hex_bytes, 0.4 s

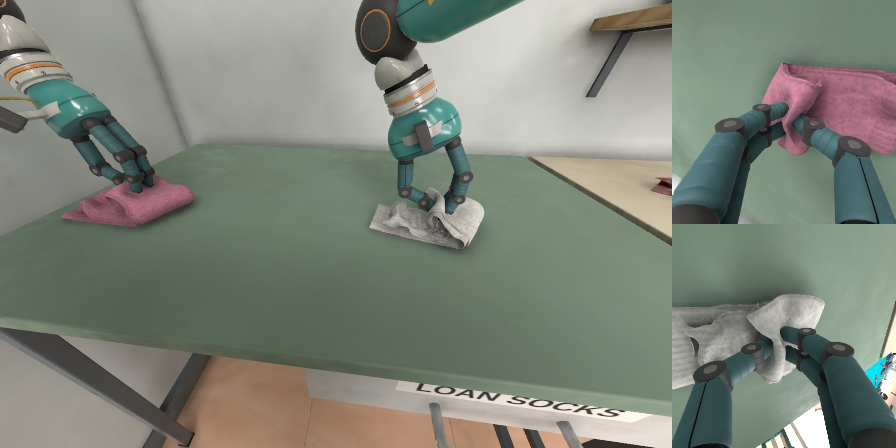R 167 173 302, 47 88 -10, 86 -48 -19, 3, tips 0 -17 144, 12 4 146, -12 3 147. L -334 161 347, 38 92 -6, -91 39 16, 2, tips 0 16 145, 12 -3 147, -12 -2 147. Base. Head 9 36. Camera 359, 0 58 81, 100 0 0

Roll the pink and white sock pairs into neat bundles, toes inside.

80479482976F84179AFFF8007FC80C8008008008008008008149478749C17666D6FFF800800800800800800800800800800800800800800
